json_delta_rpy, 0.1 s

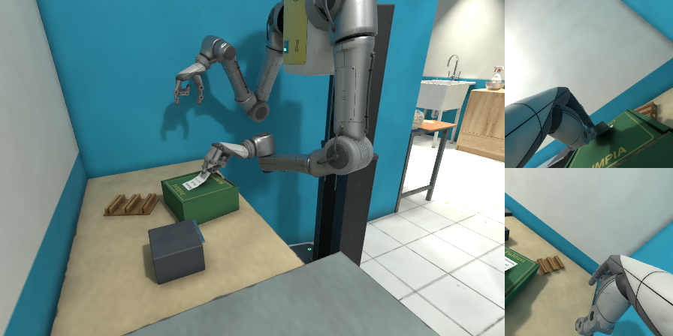R 481 -178 313, 9 2 -100, 96 26 9, 44, tips 12 10 134, 16 92 135, 7 47 81, -11 43 72. L 442 87 122, 69 29 -66, -61 -26 -75, 0, tips 18 -44 133, 19 -56 134, 7 -49 67, -11 -47 60. Base. Camera 454 915 467, -18 -91 -38, -98 21 -2

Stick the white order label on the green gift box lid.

{"left": {"position": {"x": -1.5, "y": -1.1, "z": -4.8}}}
